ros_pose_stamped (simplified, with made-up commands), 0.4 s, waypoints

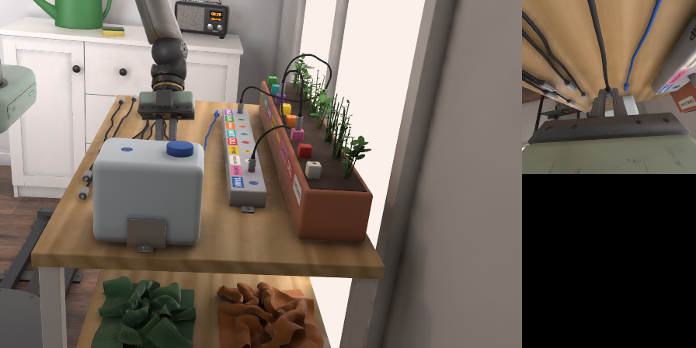R 480 -158 60, 3 -64 -77, 99 -8 10, 13. Base. Camera 540 -1276 470, 12 92 -37, 99 -9 10
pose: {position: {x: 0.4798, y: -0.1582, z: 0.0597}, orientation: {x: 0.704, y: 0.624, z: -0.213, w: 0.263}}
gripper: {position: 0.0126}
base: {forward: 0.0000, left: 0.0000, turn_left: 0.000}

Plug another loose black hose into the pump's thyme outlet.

pose: {position: {x: 0.5085, y: -0.1270, z: 0.0924}, orientation: {x: 0.829, y: 0.507, z: -0.077, w: 0.224}}
gripper: {position: 0.0000}
base: {forward: 0.0000, left: -0.0002, turn_left: 0.000}
